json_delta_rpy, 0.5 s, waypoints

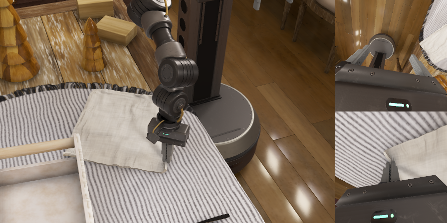R 645 -516 28, 11 -5 -99, -66 -75 -3, 2. L 448 -90 352, 0 0 -100, 0 -100 0, 110. Camera 1446 -900 1037, -66 31 -68, 40 92 3

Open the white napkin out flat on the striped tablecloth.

{"right": {"position": {"x": 1.6, "y": 3.7, "z": -6.0}, "rotation": {"roll": 0.0, "pitch": 0.0, "yaw": 0.5}, "grip": 0.24}, "left": {"position": {"x": 0.6, "y": 0.0, "z": -0.3}}}
